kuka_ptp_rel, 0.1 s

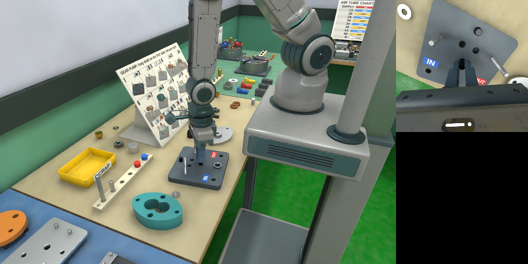R joints -42 38 0 139 3 3 1, 298 215 48, 0 0 -100, 62 -78 0, 11. Torso joints 613. Base. Camera 33 831 550, 35 -78 -52, -92 -40 0

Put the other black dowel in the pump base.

PTP_REL {A1 -0.07, A2 0.45, A3 0.01, A4 -0.18, A5 0.04, A6 -0.25, A7 0.04}
GRIP(5.7)
